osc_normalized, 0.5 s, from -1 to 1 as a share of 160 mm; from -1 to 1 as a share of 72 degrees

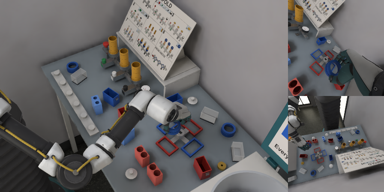R 486 -526 207, 0 0 -100, 100 6 0, 53, tips 15 13 124, 21 81 125, 4 81 125, -12 75 122, -28 90 109. Base. Camera -158 -914 1186, 52 42 -74, 63 -77 0

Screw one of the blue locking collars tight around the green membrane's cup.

[0.121, 0.256, 0.161, 0.000, -0.002, 0.271, 0.20, 0.000, 0.000, 0.000, 0.000, 0.000, 0.000, 0.000, 0.000, 0.000, 0.000, 0.000, 0.000, 0.000, 0.000, 0.000, 0.000, 0.000, 0.000]
